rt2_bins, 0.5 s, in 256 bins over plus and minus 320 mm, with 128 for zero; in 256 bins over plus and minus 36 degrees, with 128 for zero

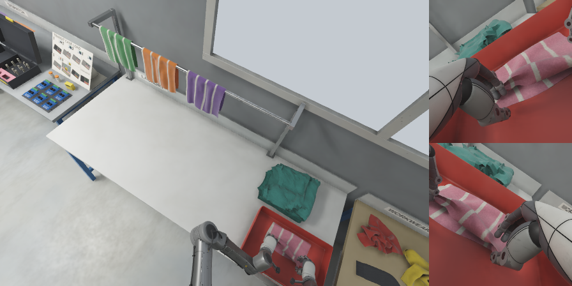R 627 -98 49, 17 11 -98, 99 1 17, 27, tips 15 29 134, 25 72 135, 7 73 135, -11 73 131. L 635 80 35, 17 -10 -98, -99 0 -17, 24, tips 15 -30 134, 25 -71 135, 6 -71 135, -12 -71 131. Base. Camera 203 378 1461, 50 20 -84, 51 -85 11

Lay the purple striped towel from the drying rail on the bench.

0 123 126 146 127 120 128 170 128 127 128 128 129 128 128 129 128 128 129 128 120 130 147 127 121 128 176 128 130 128 128 127 128 128 127 128 128 126 128 128 128 128
